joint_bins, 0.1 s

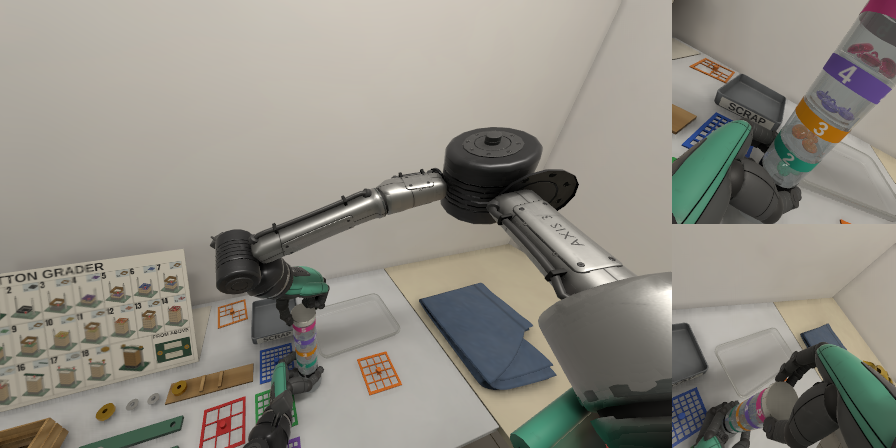R joints 112 24 -112 112 82 -103 148, 418 -100 242, 0 -1 -100, 43 -90 0, 42, tips 16 17 124, 24 72 125, 7 75 125, -10 43 56, -22 42 50. L joints 16 22 -66 96 -46 -33 150, 416 -116 45, 30 -86 -40, -94 -33 0, 25, tips 15 -24 123, 24 -62 124, 6 -66 124, -11 -44 55, -22 -42 51. Torso joints 333. Base. Camera 105 -36 616, 80 -35 -48, -39 -92 2

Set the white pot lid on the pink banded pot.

127 128 128 127 127 128 128 87 127 114 131 129 134 129 128 135 130 128 128 128 128 128 128 128 128 128 128 128 128 128 26 128 128 128 128 128 128 128 128 128 128 128 128 128 128 128 128 128 128 128
